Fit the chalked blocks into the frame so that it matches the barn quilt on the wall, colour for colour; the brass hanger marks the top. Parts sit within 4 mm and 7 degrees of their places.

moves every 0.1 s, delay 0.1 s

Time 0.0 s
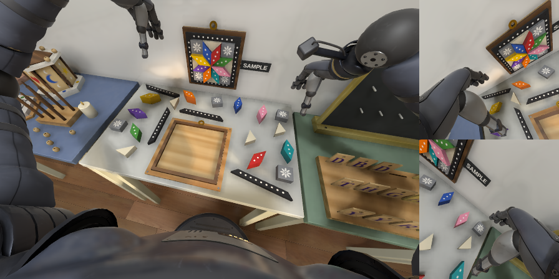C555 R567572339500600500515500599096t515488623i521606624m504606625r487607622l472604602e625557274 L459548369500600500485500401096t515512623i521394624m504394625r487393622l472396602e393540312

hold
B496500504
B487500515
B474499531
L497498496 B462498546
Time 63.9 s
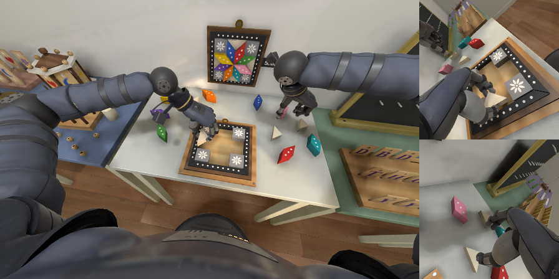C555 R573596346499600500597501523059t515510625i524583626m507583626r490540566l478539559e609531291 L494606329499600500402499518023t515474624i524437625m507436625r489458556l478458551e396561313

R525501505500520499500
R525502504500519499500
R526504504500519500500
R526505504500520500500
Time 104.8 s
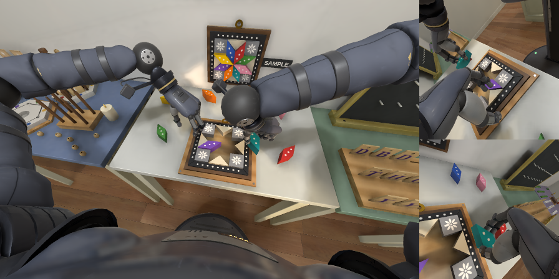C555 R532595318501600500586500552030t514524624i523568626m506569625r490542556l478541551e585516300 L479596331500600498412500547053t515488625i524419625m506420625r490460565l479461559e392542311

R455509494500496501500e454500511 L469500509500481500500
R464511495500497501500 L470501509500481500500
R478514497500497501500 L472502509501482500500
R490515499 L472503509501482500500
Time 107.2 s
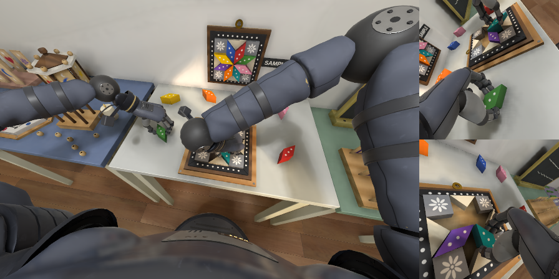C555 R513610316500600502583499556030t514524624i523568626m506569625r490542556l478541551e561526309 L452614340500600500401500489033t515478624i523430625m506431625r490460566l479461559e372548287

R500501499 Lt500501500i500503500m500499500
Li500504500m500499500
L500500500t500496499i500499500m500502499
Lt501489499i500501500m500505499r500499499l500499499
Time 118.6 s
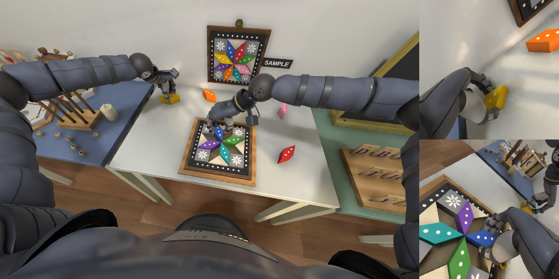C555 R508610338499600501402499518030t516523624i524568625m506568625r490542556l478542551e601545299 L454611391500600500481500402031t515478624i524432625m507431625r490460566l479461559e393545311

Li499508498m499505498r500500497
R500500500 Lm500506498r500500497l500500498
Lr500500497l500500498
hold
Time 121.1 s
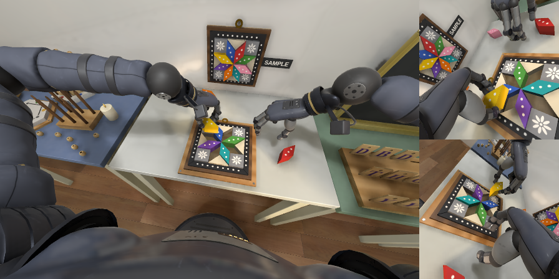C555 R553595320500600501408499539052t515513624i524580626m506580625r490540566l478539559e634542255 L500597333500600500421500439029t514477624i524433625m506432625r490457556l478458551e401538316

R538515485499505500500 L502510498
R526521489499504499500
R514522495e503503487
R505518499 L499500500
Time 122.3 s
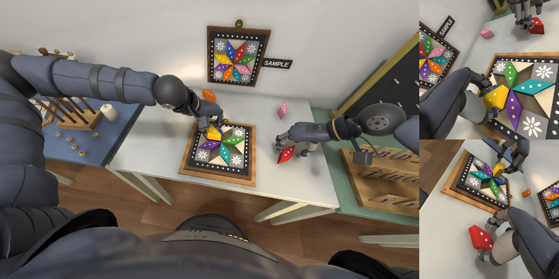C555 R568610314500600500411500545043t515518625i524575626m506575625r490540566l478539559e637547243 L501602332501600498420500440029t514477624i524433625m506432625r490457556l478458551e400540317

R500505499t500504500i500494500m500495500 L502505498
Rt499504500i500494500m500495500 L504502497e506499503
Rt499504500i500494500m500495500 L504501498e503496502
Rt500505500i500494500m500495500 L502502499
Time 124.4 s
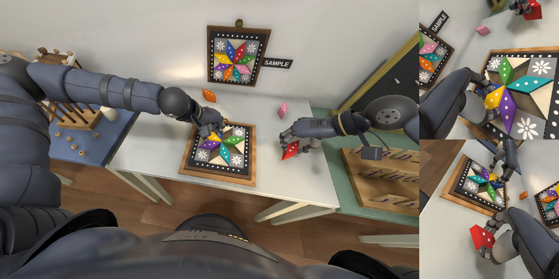C555 R567601315500600500410500544030t515523624i524567625m506568625r490542556l478542551e637545243 L502608332501600498420500440037t515480625i524429626m507428625r490457556l478458551e402543318

R473478511500497501500e494485526 L500491500m500492500r500501503l500501503
R463485515500496501500 L500482501r500502507l501502506
R457491518500495500500 L499473504502501502500r500500504
R454495519500494500500 L499468511504501503500t501500500r500500504l500500502
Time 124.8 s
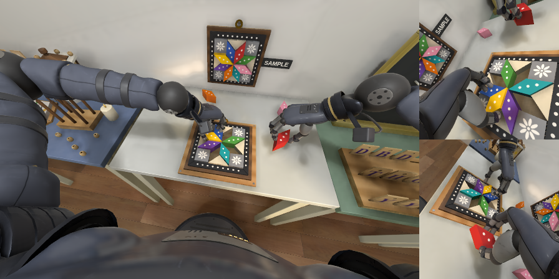C555 R556594320500600500408500540030t515523624i524567625m506568625r490543556l478542551e635541253 L502604332501600498420500440052t514487624i524420626m507420625r490459561l478460555e402541318

R453497519500494500500 L500473527505502503500r500500502l500500502
R453499519501494500500e472490547 L499482544505504504500r500500502
R453501520501494500500e470492544 L498491553505505504500l501501503e509492504
R454503520500494501500e467495542 L498495554505505503500r500500502
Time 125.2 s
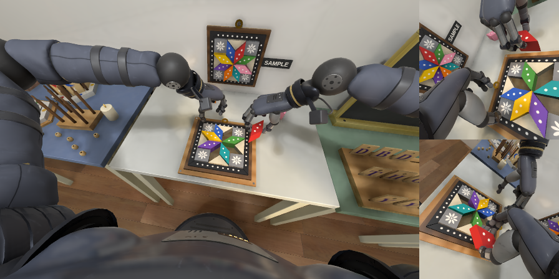C555 R533593329500600500405500531030t515523624i524567625m506568625r490543556l478542551e621536279 L501593349495600506417499445052t515487624i524419626m507420625r490459564l478461558e405534318

R458506517500495501500 L498498554506505503500r500501501
R465508514501496500500 L499499553506505503500r500501501
R476510510501497500500 L498501553506504503500
R486511506 L498503553506504503500e520505510
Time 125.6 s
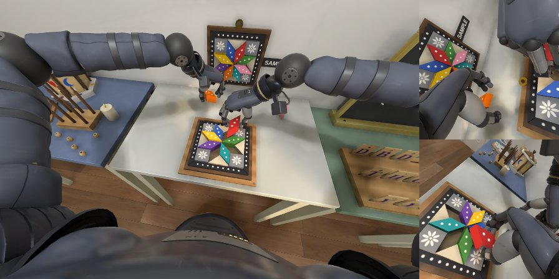C555 R519596335500600500403500525030t515523624i524567625m506568625r490543556l478542551e612536290 L501593369492599513413500450052t515487624i524419626m507420625r490459566l479461560e409535320

R494507502500499501500 L499507552506505503500
R499502500 L499511549507505503500
L498520535507503503500
L498527520506502503500
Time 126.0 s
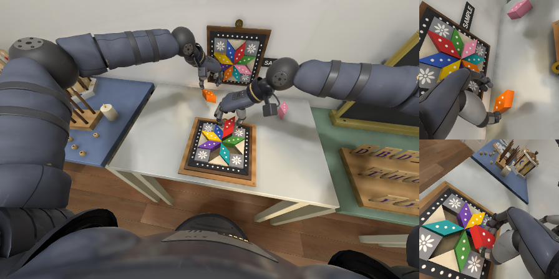C556 R517599336499600500403499524030t515523624i524567625m506568625r490543556l478542551e608538293 L500598392488597523410500456052t515487624i524419626m507420625r490460566l479461560e419541325

L499526508
L501520503502500500500
L501511501
hold
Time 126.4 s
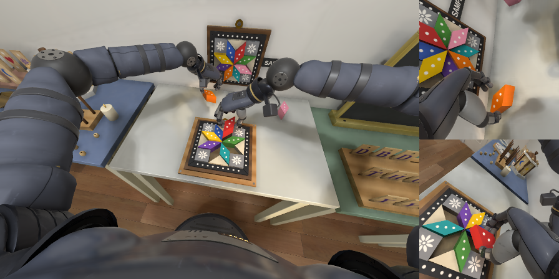C555 R517598336499600500403499524030t515523624i524567625m506568625r490543556l478542551e609538293 L500606394487596526410500457052t515487624i524419626m507420625r490460566l479461560e421545326

hold
hold
hold
R500502500 L500507500t500496500i500504500m500504500e501499500
R500505500500499500500 L499513500t500495500i500505500m500505500
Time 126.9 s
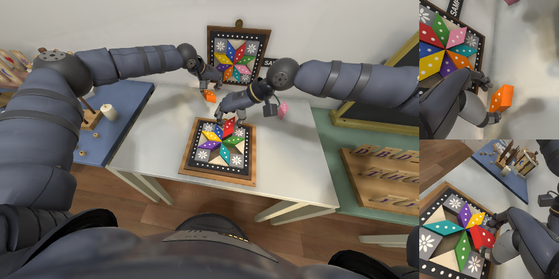C555 R517598336499600500403499524030t515523624i524567625m506568625r490543556l478542551e609538293 L500607395487596527410500456052t515486624i524419626m507420625r490460566l479461560e421546326

R500510500 L500513500t500495500i500505500m500505500
R500513500 L500510500t500496500i500506500m500505500
R499510497 Lt500496500i500506500m500505500
R498505495500501500500 Lt500496500i500506500m500505500
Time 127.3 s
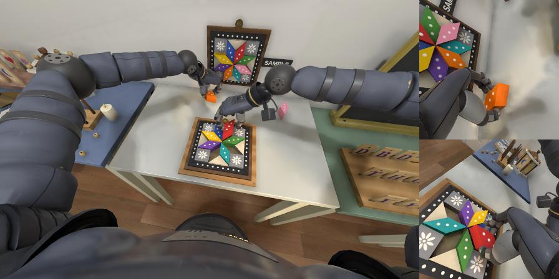C556 R517603335499600500403499523030t515523624i524567625m506568625r490543556l478542551e608541293 L500612394487596526410500456038t515480625i524427626m507427625r490460566l479461560e421547326

R498502495 Lt500496500i500506500m500505500
R499502497 Lt500496500i500506500m500505500
R499508499 Lt499500500i500507500m500505500
R500513500 Lt500497499i500503499m500501499
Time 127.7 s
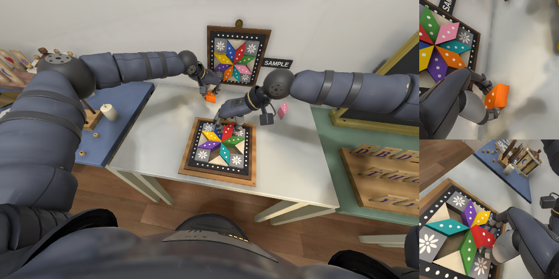C555 R516605334499600500403499524030t515523624i524567625m506568625r490543556l478542551e608541293 L500612395487596526410500456031t515479625i524433626m507432626r490460566l479461560e421547326

R500512501 Lt501491498i499503499m500502499r500500499l500499499
R500506501500499500500 Lt502485497i499504498m499503498r500500497l500500497
R500502501 Lt501485497i499506498m499505498l501500497
R501501501 Lt501486497i499508498m500506498r500500497l501500497
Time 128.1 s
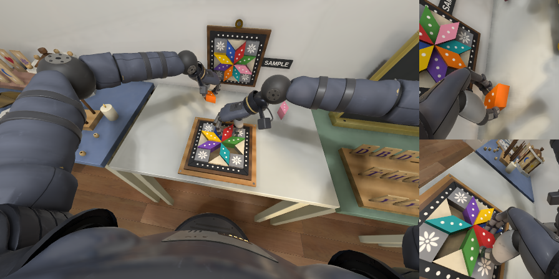C555 R516608334499600500403499523030t515523624i524567625m506568625r490543556l478542551e608543294 L500612395487596526410500456030t515477624i524432626m506432625r490459564l479461558e421547326

Lr500500497l501499497
hold
Lr500500497l500500498
Lr500500497l500500498
Rt500510499i499494499m500496499 L500499500
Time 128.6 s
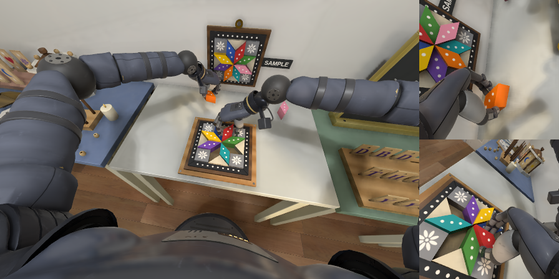C555 R516609335499600500403499523030t515523624i524567625m506568625r490543556l478542551e608544294 L500612395487596526410500456029t515477624i524433626m507432625r490460560l479460554e421547326

Rt500503500i500498500m500498500 L500491500
Rt500499500i500501500m500501500 L500481500r499499498l500499498
Rt500498500i500502500m500502500 L499470498
Rt500497500i500504500m500504500 L500463494500502500500
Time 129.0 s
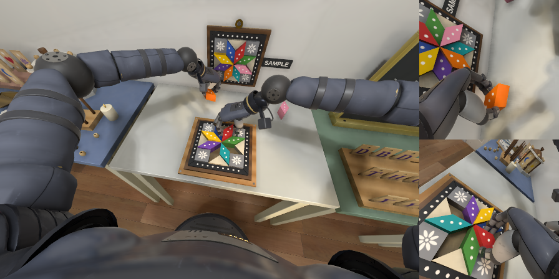C556 R516609335499600500403499523032t514522625i524568626m506569626r490543556l478542551e608544294 L500608395487596526410500456029t515477624i524433626m507432625r490459558l479460553e421546326

Rt500496500i500505500m500505500 L500467482500508500500
R500499499t501492500i500511500m500510500r500498504l500500503 L501477470500515500500r500498499l500499499e481488492
R499491499t501494500l500499503e499492500 L500486464500518500500
R500481500r500498507l501498506e499486499 L501491463500519500500
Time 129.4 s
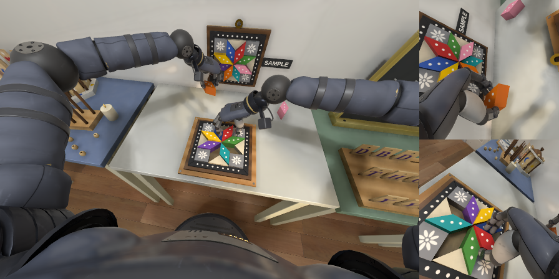C555 R516608335499600500403499523046t515516625i524576626m506577625r490542558l478541552e608542294 L500595386491595529405500470029t515477624i524433626m507432625r490458556l478459551e413539323

R504472502501499499500r500500504l500499503 L501495462499519500500
R510468505502498499500r500500502l500500503 L501497462499519500500
R525472513503496499500r500500502l500500502 L501497462499519500500
R539482521502494500500 L501498462499519500500
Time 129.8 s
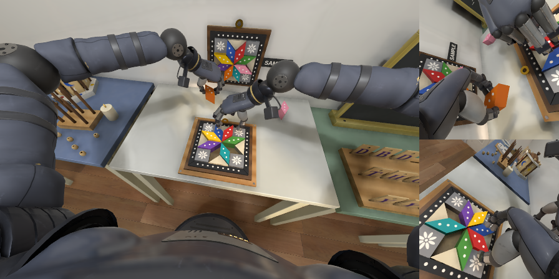C555 R519596336500600502402500521052t515513625i524580626m506580625r490541562l478540557e611538291 L501592370500595530400500497029t515477624i524433626m507432625r490457556l478458550e406541320

R547490525502493500500r500500502 L502499462500519500500
R548494526502492500500r500500502l501500501e511508490 L502500462500519500500e491502495
R548496526502492499500e508506492 L501500463499519500500
R547498526502492499500e505507495 L500500463499519500500
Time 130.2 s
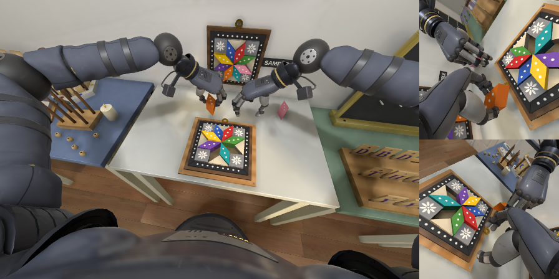C555 R539592347500600505401499510052t515513625i524580626m506580625r490541565l479540559e616541286 L501592354508595529403500525029t515477624i524433626m507432625r490457556l478458550e402543318

R548500526503492499500r500499501l500499501e502508499 L500501462499519500500
R548501527503493500500e499505502 L501501462499518500500
R548504526502493500500 L502502463500518500500
R547504526502492499500 L501503463500519500500
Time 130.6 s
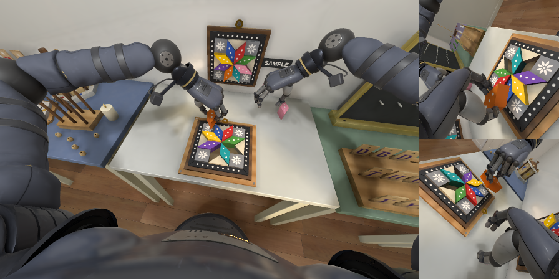C555 R557592357499600509400499501052t515513625i524580626m506580625r490540566l479539560e616544286 L502592339515596526412501548029t515477624i524433626m507432625r490457556l478458550e400544317

R547507525503492499500 L501505463499519500500
R544512524503493499500 L501506464499518500500
R533520518503495500500 L501507468499516500500e503504502
R520527511502497500500 L501508472500514500500
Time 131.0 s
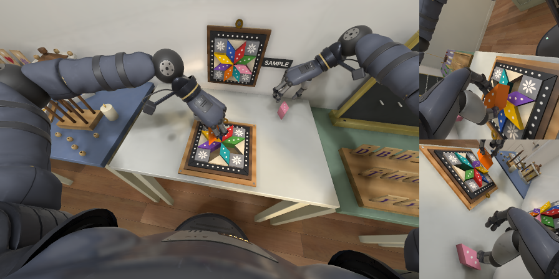C555 R577595367498599512401499490052t515513625i524580626m506580625r490540566l478539560e612548291 L502594324521596521428501570029t515477624i524433626m507432625r490457556l478458550e400548317

R509526505 L501511480500510500500
R502520502501499499500 L500512487499507500500
R500511501 L500508494
hold
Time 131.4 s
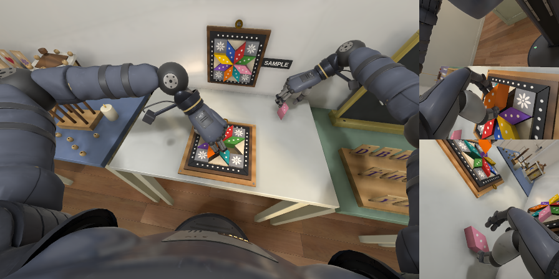C555 R582605370497599514401499486052t515513625i524580626m506580625r490540566l478539560e609553293 L503598314524596517440501580029t515477624i524433626m507432625r490457556l478458550e401550318

L500500500
hold
R500501499t500504500i500495500m500496500
R500507500t500505500m500495500 L500502500
R500512500500501500500t500505500i500495500m500495500 L500504500
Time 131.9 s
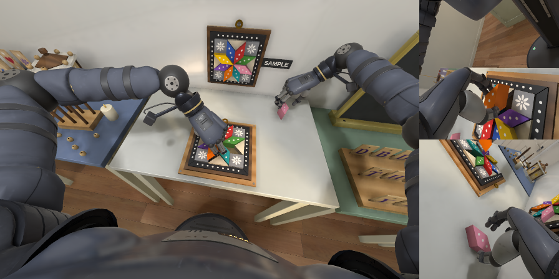C555 R582607370498599514401500486051t515514625i524579626m506580625r490540566l478539560e609554293 L503599314524596516441501581029t515477624i524433626m507432625r490457556l478458550e402551318

R500512500t500504500i500494500m500495500e500502500 L500509500
R500509499t500504500i500494500m500495500 L500513500
R500504500t500504500i500494500m500495500 L501510502
Rt500504500i500493500m500495500 L503504504
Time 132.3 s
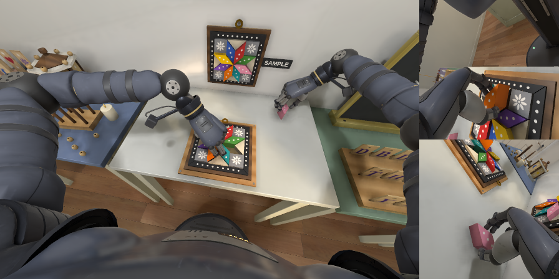C555 R582611370498599514401500487038t515519625i524572626m506573625r490540566l478539560e609555293 L503602314524596516441501581029t515477624i524433626m507432625r490457556l478458550e402552318

R500500500t500505500i500494500m500495500 L503501504t502486497
Rt499500500i500498500m500495500 L502502503
Rt500502499i500497499m500499499 L501508501
Rt500507499i499495499m500498499r500500499l500500499 L500514500
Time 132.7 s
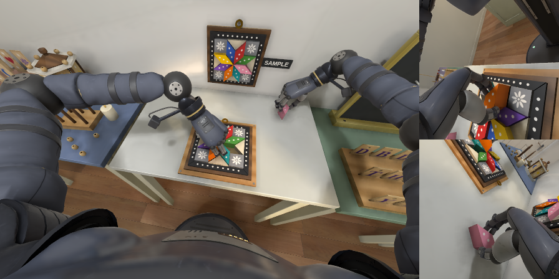C555 R582611370498599514401500487032t515520625i524567626m506568626r490540566l478539560e609555293 L504604316524596516441501581029t515477624i524433626m507432625r490457556l478458550e403554318

Rt501513497i499493498m500497498r500500497l501500498 L500512500
Rt501516497i499492498m500494498l501500497 L499506499
Rr500500497 Le500497500
Rr500500497l501501497
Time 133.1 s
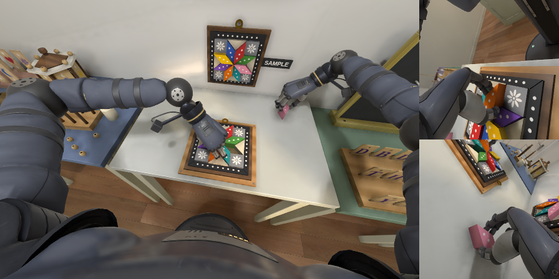C555 R582611370498599514401500487030t515522624i524566626m506568625r490540564l479539558e609555293 L504608315524596516441501581029t516477624i524433626m507432625r490457556l478458550e403556318

Rt502514497i499492498r500500497 L500500500
Rr500500497l501501498
Rr500500497l500500498
hold
